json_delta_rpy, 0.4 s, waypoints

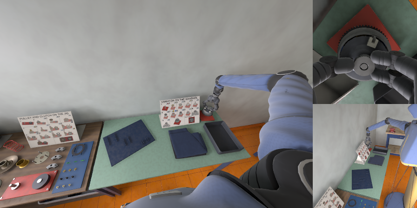R 727 -812 903, 0 -1 -100, -84 -54 1, 24, tips 0 -27 158, 15 18 160, -15 21 160. Base. Camera 137 -35 1733, 69 -21 -69, -29 -96 0

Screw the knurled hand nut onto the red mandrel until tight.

{"arm": {"position": {"x": -2.3, "y": 1.2, "z": -0.2}, "rotation": {"roll": -0.1, "pitch": 0.0, "yaw": -47.9}, "grip": 0.06, "thumb": {"thumb_x": 0.0, "thumb_y": 7.0, "thumb_z": -2.0}, "index": {"index_x": 0.0, "index_y": -5.0, "index_z": -2.0}, "middle": {"middle_x": 0.0, "middle_y": -7.0, "middle_z": -2.0}}}
